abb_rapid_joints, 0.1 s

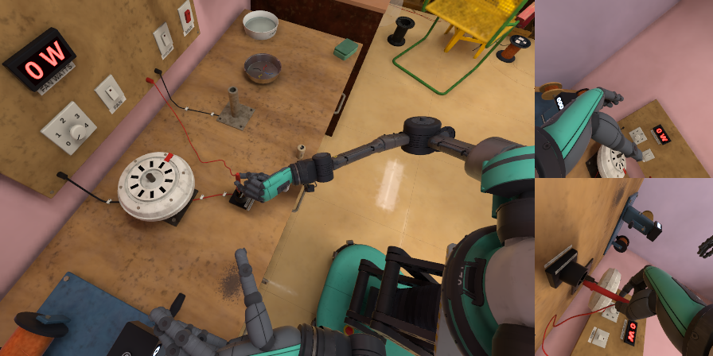R joints 53 41 -56 104 11 -17 -38, 652 -48 932, 99 2 -14, -1 100 2, 1, tips 16 35 125, 16 58 125, 6 44 67, -10 42 59, -21 40 53. L joints 41 26 -7 138 -2 -77 119, 550 217 1209, 87 -49 6, -49 -87 1, 96, tips 15 12 123, 21 -106 124, 4 -106 125, -13 -107 122, -28 -104 102. Torso joints 199. Camera 476 207 1558, 16 -42 -89, -91 -41 2
T_ROB_R: MoveAbsJ [53.2,40.8,-56.2,104.0,10.6,-17.4,-38.2], vmax, fine, tool0;
T_ROB_R: g_MoveTo 1.2;
T_ROB_R: Set_thumb [15.6,34.9,124.6];
T_ROB_R: Set_index [16.0,58.5,125.3];
T_ROB_R: Set_middle [6.5,43.8,66.5];
T_ROB_R: Set_ring [-10.0,42.1,58.6];
T_ROB_R: Set_little [-21.3,40.3,53.2];
T_ROB_L: MoveAbsJ [40.9,26.3,-7.2,138.4,-1.6,-76.8,118.9], vmax, fine, tool0;
T_ROB_L: g_MoveTo 96.0;
T_ROB_L: Set_thumb [15.0,12.0,123.1];
T_ROB_L: Set_index [21.1,-105.6,124.2];
T_ROB_L: Set_middle [4.0,-106.2,125.3];
T_ROB_L: Set_ring [-12.6,-106.9,121.5];
T_ROB_L: Set_little [-28.1,-104.4,102.2];
Set_torso [198.6];

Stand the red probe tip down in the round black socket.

T_ROB_R: MoveAbsJ [53.0,40.6,-56.1,103.6,10.4,-17.2,-38.2], vmax, fine, tool0;
T_ROB_R: g_MoveTo 0.0;
T_ROB_R: Set_thumb [15.7,40.1,123.3];
T_ROB_R: Set_index [16.2,53.4,124.5];
T_ROB_R: Set_middle [6.5,43.8,66.1];
T_ROB_R: Set_ring [-10.1,42.2,58.6];
T_ROB_R: Set_little [-20.9,40.3,53.2];
